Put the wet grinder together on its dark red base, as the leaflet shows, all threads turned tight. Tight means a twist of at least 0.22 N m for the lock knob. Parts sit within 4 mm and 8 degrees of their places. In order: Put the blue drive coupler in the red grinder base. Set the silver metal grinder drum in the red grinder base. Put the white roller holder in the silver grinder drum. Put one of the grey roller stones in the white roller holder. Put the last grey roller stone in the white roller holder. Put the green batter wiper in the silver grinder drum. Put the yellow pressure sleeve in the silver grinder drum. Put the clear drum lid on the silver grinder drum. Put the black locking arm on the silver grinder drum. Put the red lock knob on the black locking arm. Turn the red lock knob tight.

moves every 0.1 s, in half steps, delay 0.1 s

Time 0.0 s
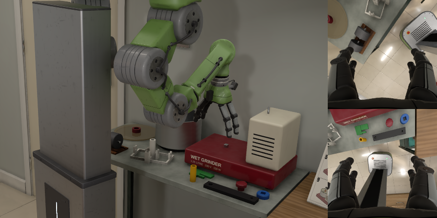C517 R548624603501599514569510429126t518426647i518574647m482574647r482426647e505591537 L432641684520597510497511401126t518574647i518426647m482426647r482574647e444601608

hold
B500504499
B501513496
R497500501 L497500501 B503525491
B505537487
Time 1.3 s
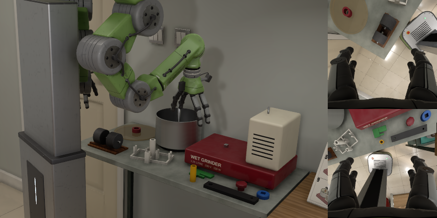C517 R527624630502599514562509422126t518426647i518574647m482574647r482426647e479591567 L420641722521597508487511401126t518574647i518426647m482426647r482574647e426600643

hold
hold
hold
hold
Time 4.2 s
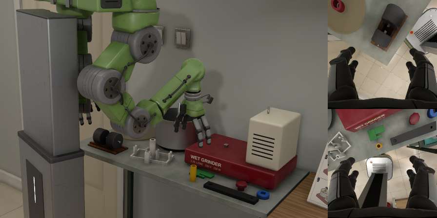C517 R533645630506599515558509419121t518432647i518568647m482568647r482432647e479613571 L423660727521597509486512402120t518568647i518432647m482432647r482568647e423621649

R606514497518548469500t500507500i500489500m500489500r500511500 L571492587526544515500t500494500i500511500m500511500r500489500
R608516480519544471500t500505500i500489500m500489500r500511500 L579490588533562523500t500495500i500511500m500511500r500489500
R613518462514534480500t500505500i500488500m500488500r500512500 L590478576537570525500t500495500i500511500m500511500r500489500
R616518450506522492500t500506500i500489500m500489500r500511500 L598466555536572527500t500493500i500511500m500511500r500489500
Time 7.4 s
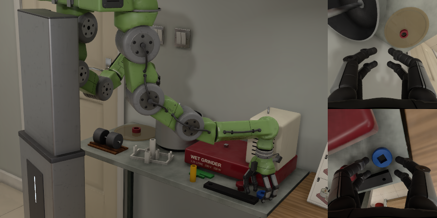C517 R594693612500600500556501417059t518463646i518538646m482538646r482462646e521618587 L489635756523591536403521508024t518520646i518480646m482481646r482520646e438615676

R498502499
hold
hold
Rt500508500i500490500
Ri500486500
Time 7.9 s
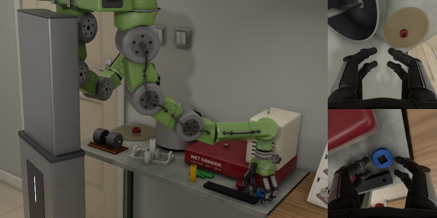C517 R594693612500600500556500417059t518463646i518537646m482537646r482462646e521618587 L489635756523591536403521508024t518520646i518480646m482481646r482520646e438615676

Ri500488500
R498500499i500492500
Rt500502500
Rt500503500
Rt500504500i500495500
Rt500505500
Rt500506499
hold
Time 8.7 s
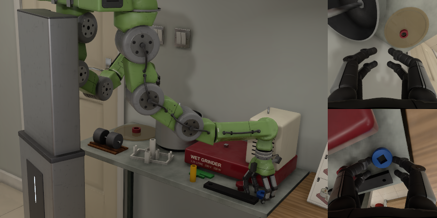C517 R594693612500600500556500417043t518471647i518529647m482537646r482462646e521618587 L489635756523591536403521508024t518520646i518480646m482481646r482520646e438615676

hold
R498482499t500505498
R494460499t500504498
R476444499500506500500
R449438499500512500500
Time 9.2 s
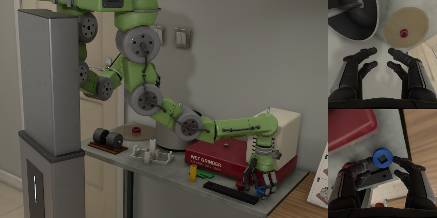C517 R593688612500600500555500417043t518472646i518530648m482537646r482462646e520618587 L489635756523591536403521508024t518520646i518480646m482481646r482520646e438615676

R418442499500522500500
R393448500499530502500
R380454508499534502500
R384458518499536502500
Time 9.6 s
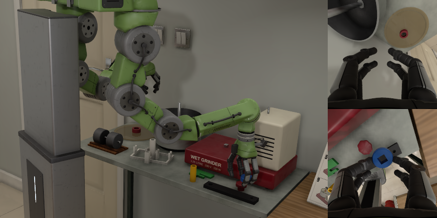C517 R574676612501600501539500408043t518471646i518530648m482537646r482462646e505620583 L489635756523591536403521508024t518520646i518480646m482481646r482520646e438615676

R405462547499532502500
R432462578501524503500
R465466603501518503500
R491470618499512502500
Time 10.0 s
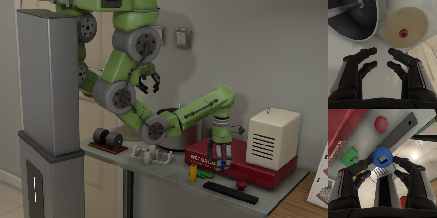C517 R555667625501600501519500402043t518471646i518530648m482537646r482462646e492620580 L489635756523590536403521508024t518520646i518480646m482481646r482520646e438615676

R510474623499502502500
R524476623502494501500
R531478622502488501500
R533482623503482499500
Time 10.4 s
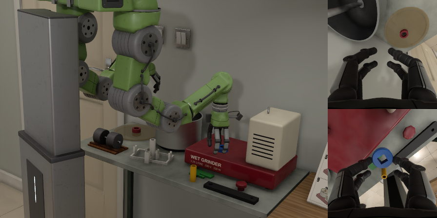C517 R558662652500600499519499402043t518471646i518530648m482537646r482462646e503616595 L489635756523591536403521508024t518520646i518480646m482481646r482520646e438615676

R533488623503476499500
R533498617503474499500 L499498497
R528514597504478500500
R520528572505484498500
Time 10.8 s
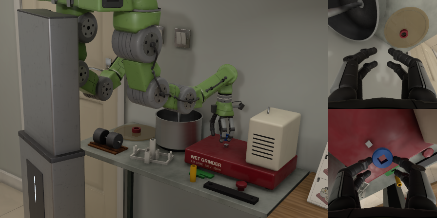C517 R565661678500600499536499407043t518471646i518530648m482537646r482462646e516606616 L489635756523591536403521508024t518520646i518480646m482481646r482520646e438615676

R511536537504492497500
R504536511
R498524499
R499508497
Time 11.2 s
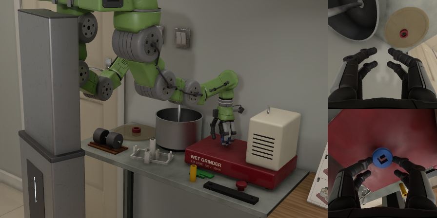C517 R567669685500600499540500408043t518471646i518530648m482537646r482462646e520602624 L489635756523591536403521508024t518520646i518480646m482481646r482520646e438615676

hold
hold
hold
hold
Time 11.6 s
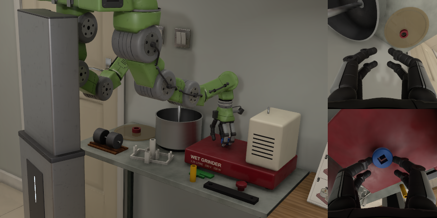C517 R567670685501600500540500408043t518471646i518530648m482537646r482462646e520603623 L489635756523591536403521508024t518520646i518480646m482481646r482520646e438615676

hold
hold
hold
R500498496
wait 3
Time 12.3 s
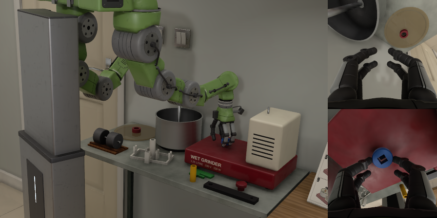C517 R568670685501600500540500408043t518471646i518530648m482537646r482462646e520603623 L489635756523591536403521508024t518520646i518480646m482481646r482520646e438615676

R497498496498500499500
R496500498497500496500
R498500499496500496500
R498500499496500496500
R498504499
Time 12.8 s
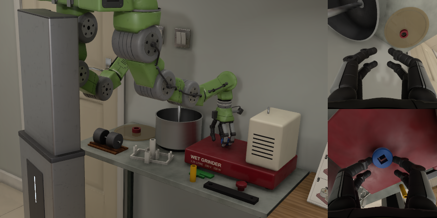C517 R567670685502600498540497409043t518471646i518530648m482537646r482462646e519603624 L489635756523591536403521508024t518520646i518480646m482481646r482520646e438615676

R499510497
R499512497
R499512497
R499512497
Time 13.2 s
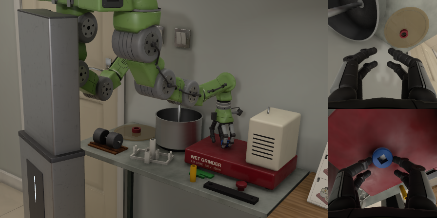C517 R567672685504600497540496409043t518471646i518530648m482537646r482462646e519603625 L489635756523591536403521508024t518520646i518480646m482481646r482520646e438615676

R500512496
hold
Rt500499501
R499502497t500498502
